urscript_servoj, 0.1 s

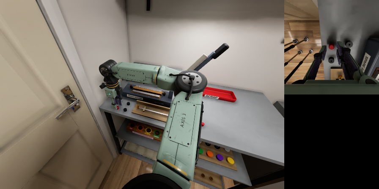R joints 19 107 -90 100 -74 87 -2, 656 273 37, 0 0 -100, 99 -13 0, 31. Torso joints 618. Base. Head 13 40. Camera 239 19 508, 75 17 -64, 22 -98 0
servoj([0.3273, 1.8646, -1.5705, 1.7428, -1.2836, 1.5176, -0.0352])
rq_move(189)
set_torso([0.618])
set_base([0.000, 0.000, 0.0000])
set_head([0.2182, 0.6974])

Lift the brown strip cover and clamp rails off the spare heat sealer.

servoj([0.3727, 1.8980, -1.5237, 1.6880, -1.2411, 1.5739, -0.1185])
